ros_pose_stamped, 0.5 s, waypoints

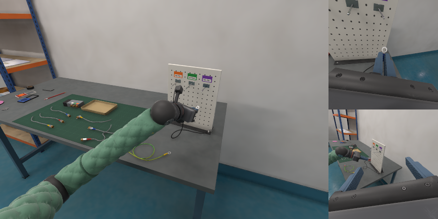R 573 -326 410, 75 66 -7, 63 -68 37, 110. L 794 54 197, 82 -45 -34, -50 -87 -5, 5. Camera 148 21 554, 85 22 -49, 25 -97 0
right_pose: {position: {x: 0.5726, y: -0.3262, z: 0.4103}, orientation: {x: -0.624, y: -0.383, z: -0.672, w: 0.115}}
right_gripper: {position: 0.1100}
left_pose: {position: {x: 0.7941, y: 0.0545, z: 0.1972}, orientation: {x: 0.789, y: -0.223, z: 0.558, w: 0.128}}
left_gripper: {position: 0.0053}

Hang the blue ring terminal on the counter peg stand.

right_pose: {position: {x: 0.5726, y: -0.3260, z: 0.4104}, orientation: {x: -0.624, y: -0.383, z: -0.672, w: 0.115}}
left_pose: {position: {x: 0.8433, y: 0.1601, z: 0.2408}, orientation: {x: 0.646, y: -0.142, z: 0.735, w: 0.148}}
left_gripper: {position: 0.0005}
